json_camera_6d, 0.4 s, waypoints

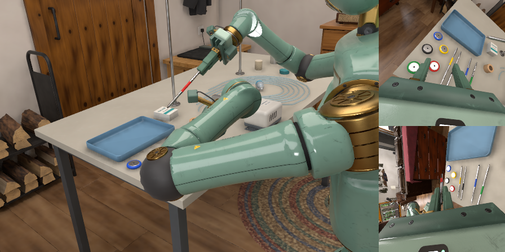R 39 -172 1047, -65 74 -15, 21 37 91, 7. L -6 34 929, -60 47 65, 34 -59 74, 54. Camera 536, -5 -90 -42
{"right": {"position": [0.039, -0.172, 1.047], "rotation": [-0.727, -0.561, 0.395, 0.210, 0.365, 0.907], "gripper": 0.007}, "left": {"position": [-0.006, 0.034, 0.929], "rotation": [-0.725, -0.661, -0.193, 0.340, -0.587, 0.735], "gripper": 0.054}}

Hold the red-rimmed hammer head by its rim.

{"right": {"position": [0.039, -0.172, 1.047], "rotation": [-0.726, -0.571, 0.383, 0.202, 0.356, 0.913], "gripper": 0.000}, "left": {"position": [0.008, 0.071, 0.930], "rotation": [-0.533, -0.842, -0.086, 0.542, -0.418, 0.730], "gripper": 0.054}}
